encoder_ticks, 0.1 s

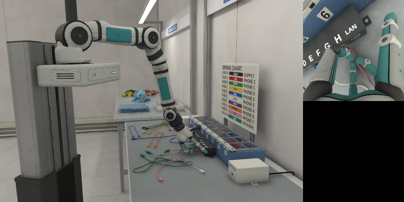R joints -53 83 82 -135 20 -20, 480 454 870, 48 23 -85, -77 -36 -53, 6, tips 0 -9 130, 102 -33 139, 9 8 132, -9 9 132, -99 -32 141. Torso joints 994. Base. Camera 636 -911 1366, -27 95 -16, 96 27 -3
1447,2991,2986,517,2276,1823,6,0,-9,130,102,-33,139,9,8,132,-9,9,132,-99,-32,141,994,0,0,2048

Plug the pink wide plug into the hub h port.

1449,2995,2978,521,2273,1816,0,0,-9,130,102,-33,139,6,8,130,-5,7,130,-102,-33,138,994,0,0,2048
